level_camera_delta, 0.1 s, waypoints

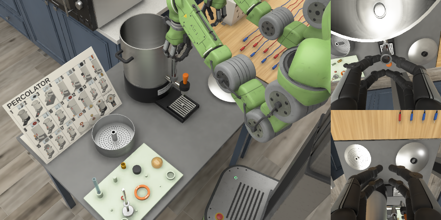R 217 986 1217, 0 100 0, 75 0 -67, 12, tips 19 -14 146, 18 14 147, -18 14 147, -18 -14 146. L 56 941 949, 0 100 0, 81 0 59, 19, tips 19 18 146, 18 -17 145, -18 -6 142, -18 5 142. Base. Camera 1256, 1 81 59, 100 -1 0

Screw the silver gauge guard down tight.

R500500499500500500500t500500500i500500500m500500500 L489500497500573500485t499483494i500523490m500513493r500487493 B501500500
